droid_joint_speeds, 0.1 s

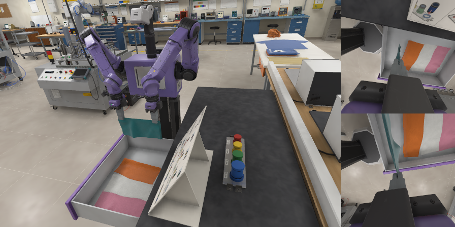R joints 150 12 36 116 -18 -59 -22, 412 -80 947, -1 0 -100, 100 0 -1, 2. L joints 158 8 26 120 -9 -54 143, 412 123 947, -1 0 -100, 100 0 -1, 2. Torso joints 697. Base. Camera 1247 491 1502, -82 -27 -50, -28 96 -7

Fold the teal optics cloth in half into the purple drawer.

[-0.30, -0.10, -0.09, -0.25, -0.11, 0.11, -0.11, 1.00, -0.32, -0.11, -0.07, -0.25, -0.07, 0.13, -0.10, 1.00, 0.000, 0.000, 0.000, 0.00]
